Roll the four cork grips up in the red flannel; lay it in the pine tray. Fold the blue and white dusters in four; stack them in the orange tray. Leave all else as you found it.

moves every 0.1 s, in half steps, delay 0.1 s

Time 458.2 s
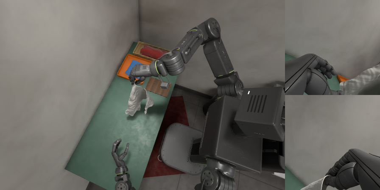C567 R493641323463592490408466519000t512532605i517541605m504540606r490539603l477540592e577626380 L477699264544504590590500456035t513485605i517437606m503437606r490436602l477434592e532692165

hold
hold
hold
hold
hold
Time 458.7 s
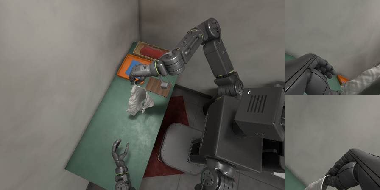C567 R493641323463592490408466519000t512532605i517541605m504540606r490539603l477540592e577626380 L477699264544504590590500456035t513485605i517437606m503437606r490436602l477434592e532692165

hold
hold
L507502512497502497500t500498500i500502500m500501500r500503500l500503500e498496500
L518500527493504496500t500493499i500505499m500502499e493494502
L533498551485506494500t500498500i500502500m500503500l500502500e486490505
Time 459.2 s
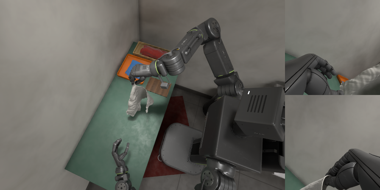C567 R493641323463592490408466519000t512532605i517541605m504540606r490539603l477540592e577626380 L478699265545504589589499455033t513483605i517438606m503437605r490438602l477436592e532692165

L545496569480506491500m500502500e474484512
L552494581478508490500i500499500e466474514
L554492583478508490500e454460520
L551494578481506493500e451456523
L546496571483504494500
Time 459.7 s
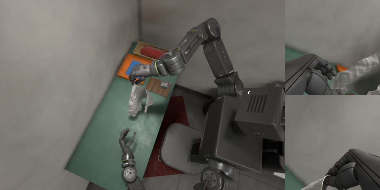C567 R493641323463592490408466519000t512532605i517541605m504540606r490539603l477540592e577626380 L488698280550513586587487452030t513482605i517440605m503439605r490439602l477437592e528690168

L540500563
L533502558
L528504552
L527506550
L521506542
